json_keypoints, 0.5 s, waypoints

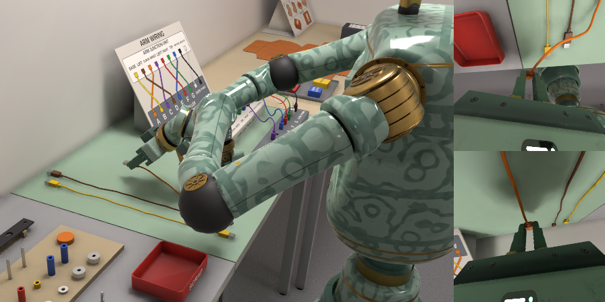R 650 3 54, 71 -4 -70, 2 100 -4, 15. L 341 165 98, -22 9 -97, -35 -94 -1, 15. Base. Camera 20 1082 729, 30 -84 -45, -93 -37 7
{"right": {"points": [565.0, 7.6, 138.1, 650.1, -14.5, 54.6, 650.7, 20.3, 53.3]}, "left": {"points": [366.8, 153.7, 214.0, 334.5, 148.8, 97.3, 346.7, 181.4, 97.7]}, "base": [0.0, 0.0, 0.000]}

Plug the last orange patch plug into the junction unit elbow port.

{"right": {"points": [541.6, -17.6, 188.1, 631.8, -28.6, 109.2, 623.0, -13.5, 99.6]}, "left": {"points": [384.7, 156.1, 234.2, 393.3, 149.1, 114.3, 396.6, 168.8, 115.1]}, "base": [0.0, 0.1, 0.000]}
